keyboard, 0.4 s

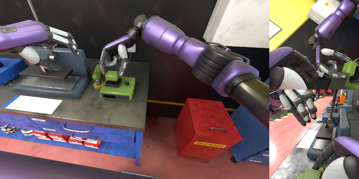R -137 402 572, -10 79 -60, -99 -1 16, 41, tips 25 38 218, 26 131 219, 11 78 110, -18 75 98, -39 74 89. L -349 274 514, 22 82 53, -72 50 -48, 90, tips 26 -24 218, 41 -140 219, 11 -141 220, -17 -70 116, -37 -68 104. Camera 554, 0 69 73, 100 0 0

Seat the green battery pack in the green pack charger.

R> d1 f22 s2 x15
